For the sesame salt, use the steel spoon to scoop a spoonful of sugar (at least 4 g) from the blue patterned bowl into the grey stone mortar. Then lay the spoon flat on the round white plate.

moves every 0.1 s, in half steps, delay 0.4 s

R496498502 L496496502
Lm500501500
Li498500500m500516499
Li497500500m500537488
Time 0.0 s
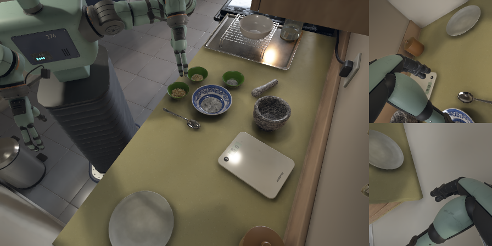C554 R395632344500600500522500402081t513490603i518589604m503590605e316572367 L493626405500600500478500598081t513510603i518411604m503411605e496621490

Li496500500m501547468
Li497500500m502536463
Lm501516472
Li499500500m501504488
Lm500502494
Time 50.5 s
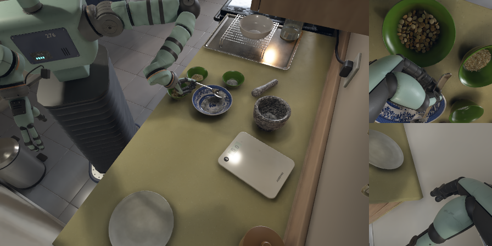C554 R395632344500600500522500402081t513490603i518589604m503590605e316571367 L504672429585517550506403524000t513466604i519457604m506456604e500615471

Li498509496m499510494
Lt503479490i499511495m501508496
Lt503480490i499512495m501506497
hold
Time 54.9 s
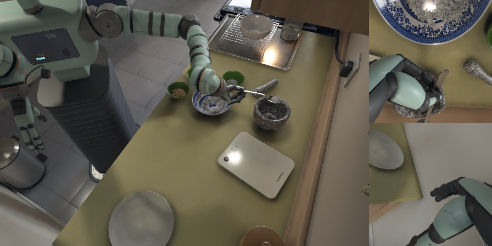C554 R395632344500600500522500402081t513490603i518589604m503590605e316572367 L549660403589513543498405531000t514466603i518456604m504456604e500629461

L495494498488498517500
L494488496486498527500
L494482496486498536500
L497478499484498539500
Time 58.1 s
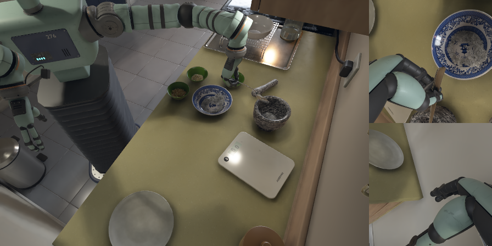C554 R395632344500600500522500402081t513490603i518589604m503590605e315572367 L540650408550584520561449560000t514466603i518456605m504457604e500621471

L414516543502512508500t501481491m501507496
L417516543499512512500
L419524544497512517500
L423532543496510520500i499512494m500509494
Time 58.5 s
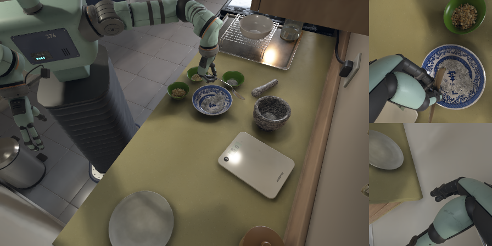C554 R395632344500600500522500402081t513490603i518589604m503590605e316571367 L520651416555581521565443550000t514466603i518456605m503457604e498622482

L429540542495510521500
L449544532493508521500i498511495m501508495
L478546518493504517500i498509496m502504498e470564520
L495534507495502512500
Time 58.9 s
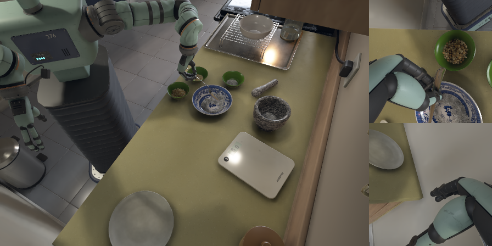C554 R395632344500600500522500402081t513490603i518589604m503590605e316572367 L502657425550586515574450544000t513466603i518456605m504456604e494628493

L499514503i499513494m502506497
Li498511495m502508496
Li499512494m501509495
Li502515492m500510494
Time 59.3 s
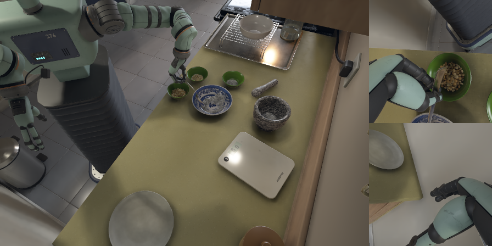C554 R395632344500600500522500402081t513490603i518589604m503590605e316572367 L493667430539592508582462543000t513466603i518456605m502457604e487640500

L498500505497500499500
L506512513493500499500i501515493m501507496
L515518522490500498500i501514494m502504498
L523510529491500500500t501480491i500512495
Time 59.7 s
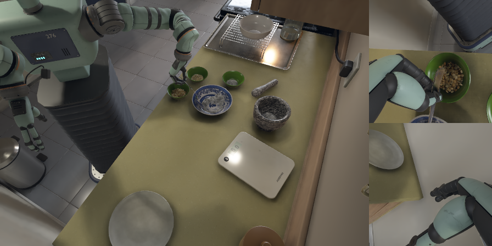C554 R395632344500600500522500402081t513490603i518589604m503590605e316572367 L493669430537592507583463543000t513466603i515456604m503457604e485643501

L530500530494498501500i499511495m502506497
L532498529496498500500i499512494m501508495
L533498526496498500500i499510495m501509495
L535496525i499512494
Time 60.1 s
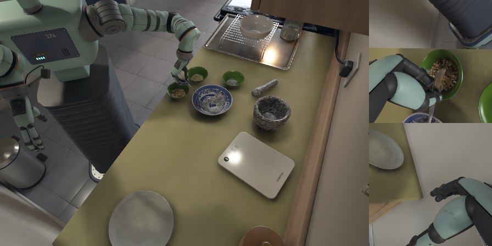C554 R395632344500600500522500402081t513490603i518589604m503590605e316572367 L496672433538593502582465545000t513466603i517457605m503457604e481647503

L535496521496498497500i501514493e496508500
L531498514497496495500i500512494m500510494e496514493
L522498505502490490500i501513493
L510496493507482483500i499510496
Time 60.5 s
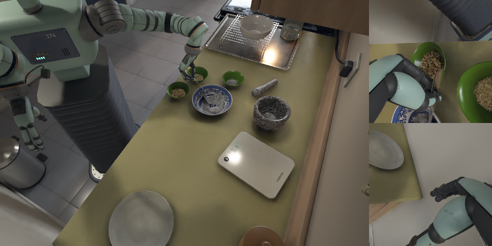C554 R395632344500600500522500402081t513490603i518589604m503590605e316572367 L505672439537593499582468547000t512466603i517457604m504456604e477649507

L500494487512480479500i497504499m501508496
L495494485518488473500i498508496m501507496
L491494487522494471500
L488492490522494471500t502481491i498511495m501509496
